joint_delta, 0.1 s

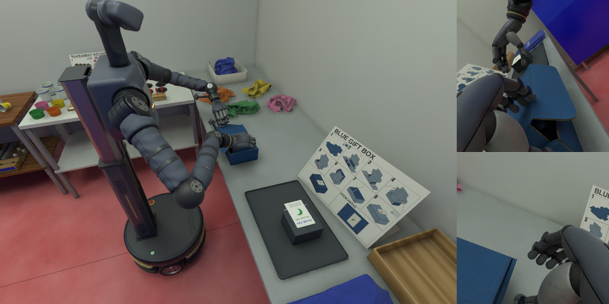R joints 40 54 -71 125 -1 -54 92, 509 -126 146, 33 33 -88, 94 -3 34, 50, tips 15 14 124, 21 79 125, 4 79 125, -13 80 122, -27 82 109. L joints 33 53 -52 102 113 -50 -73, 447 123 121, 7 -40 -91, -3 91 -41, 69, tips 15 -7 125, 22 -91 126, 4 -92 126, -12 -88 122, -27 -89 109. Torso joints 741. Base. Camera 216 -945 867, 19 73 -66, 96 -27 -2

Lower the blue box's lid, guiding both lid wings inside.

R556455498566541348465499t500500500m500500500r500500500l500500500 L506488541470574468452501t500504500i499501500m500503500r500497500l500497499 B500500500
